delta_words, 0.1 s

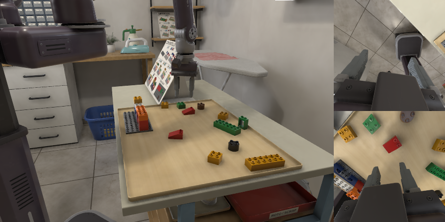R 63 260 842, -1 100 0, 97 1 -22, 46. L -411 50 1130, 0 100 -1, 68 0 -73, 94. Base. Camera 362, -1 37 93, 100 2 0

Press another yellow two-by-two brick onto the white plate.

R right 54 down 15 near 10 cw 6 tipright 1 L right 0 tipaway 0 B500500500
